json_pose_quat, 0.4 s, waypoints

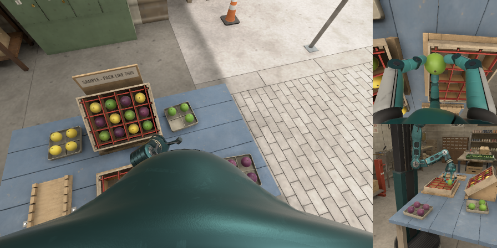R 318 109 138, 1 -1 -100, -98 20 -1, 42, tips 0 -28 151, 26 15 151, -25 15 152. Base. Camera 94 -1 868, 47 -1 -88, -1 -100 0
{"arm": {"position": [0.318, 0.109, 0.138], "rotation": [0.001, -0.632, 0.775, -0.006], "gripper": 0.042, "thumb": [0.000, -0.028, 0.151], "index": [0.026, 0.015, 0.151], "middle": [-0.025, 0.015, 0.152]}, "base": [0.000, 0.000, 0.000]}

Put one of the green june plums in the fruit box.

{"arm": {"position": [0.194, 0.177, 0.128], "rotation": [-0.002, -0.704, 0.710, 0.000], "gripper": 0.027, "thumb": [0.000, -0.013, 0.146], "index": [0.008, 0.004, 0.143], "middle": [-0.007, 0.004, 0.143]}}
